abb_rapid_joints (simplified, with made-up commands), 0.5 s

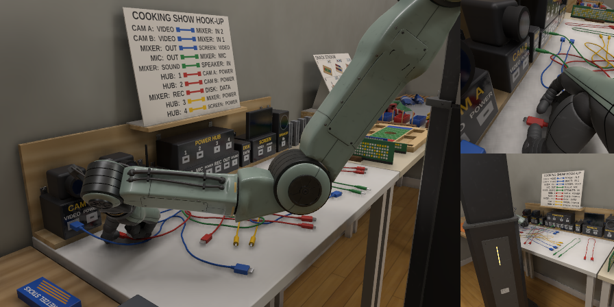R joints 17 26 71 -45 -100 134, 582 -334 2, 28 -41 -87, -84 -54 -2, 11, tips 24 35 129, 24 77 131, 8 53 82, -13 49 74. Torso joints 644. Base. Camera 624 500 426, -33 -90 -27, -94 35 -1
MoveAbsJ [16.8,26.1,71.1,-45.5,-99.9,134.1], v10, fine, tool0;
g_MoveTo 10.9;
Set_thumb [23.6,34.9,128.8];
Set_index [23.5,76.7,130.8];
Set_middle [8.3,53.0,81.6];
Set_ring [-13.4,48.9,74.0];
Set_torso [643.5];
Set_base [0.0,0.0,0.0];

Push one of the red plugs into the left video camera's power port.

MoveAbsJ [16.8,26.1,72.4,-45.7,-100.8,133.2], v20, fine, tool0;
g_MoveTo 10.3;
Set_thumb [23.0,35.0,128.8];
Set_index [23.5,77.5,130.9];
Set_middle [8.3,52.1,89.6];
Set_ring [-13.4,48.3,79.7];
Set_base [0.1,0.0,0.0];
